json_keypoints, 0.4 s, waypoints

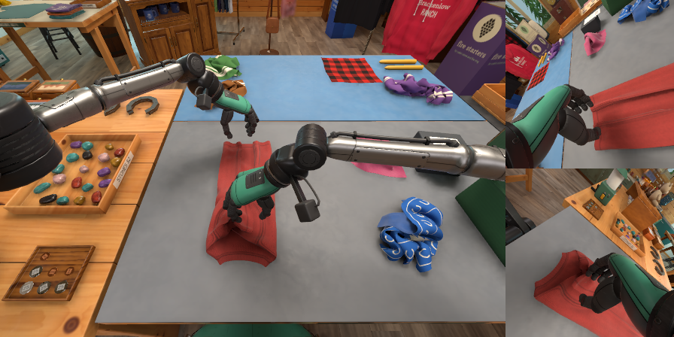R 360 5 66, 0 -4 -100, -1 100 -4, 38, tips 15 20 124, 21 74 125, 4 73 125, -13 74 122, -28 76 109. L 617 38 90, 0 0 -100, -26 97 0, 44, tips 15 -17 124, 21 -76 126, 4 -76 126, -12 -77 121, -28 -79 109. Base. Head 0 43. Camera 133 0 498, 65 0 -76, 0 -100 0
{"right": {"points": [360.5, 9.3, 186.4, 360.7, -24.3, 67.6, 359.9, 33.6, 65.4], "thumb": [14.9, 20.5, 124.1], "index": [21.2, 73.7, 125.5], "middle": [4.0, 73.2, 125.1], "ring": [-12.9, 74.3, 121.6], "little": [-27.9, 75.8, 109.4]}, "left": {"points": [617.2, 38.0, 209.6, 608.6, 68.7, 89.6, 625.2, 6.9, 89.6], "thumb": [14.8, -17.5, 124.4], "index": [21.1, -76.3, 125.6], "middle": [3.9, -76.5, 125.6], "ring": [-12.5, -76.6, 121.5], "little": [-27.8, -78.6, 109.4]}, "base": [0.0, 0.0, 0.000], "head": [-0.001, 0.749]}

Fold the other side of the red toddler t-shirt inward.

{"right": {"points": [360.4, 30.9, 174.7, 360.5, 1.5, 54.8, 359.7, 59.5, 54.6], "thumb": [15.5, 20.6, 124.3], "index": [21.1, 73.8, 124.9], "middle": [4.0, 73.4, 125.1], "ring": [-12.9, 74.2, 121.6], "little": [-27.9, 75.6, 109.4]}, "left": {"points": [617.3, 38.0, 209.6, 608.7, 68.8, 89.6, 625.4, 6.9, 89.6], "thumb": [14.6, -17.6, 124.4], "index": [21.1, -76.2, 125.6], "middle": [4.4, -77.4, 125.6], "ring": [-12.9, -76.7, 121.4], "little": [-27.7, -78.8, 109.3]}}
